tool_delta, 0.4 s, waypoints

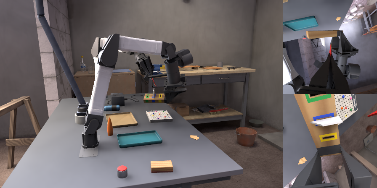R 125 252 1007, 23 91 36, 19 -40 90, 50. L 53 178 1100, 30 48 -83, 91 -39 11, 1. Camera 404, -1 23 97, 100 3 0

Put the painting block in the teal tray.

R515531501490502471490 L498502506504491485499
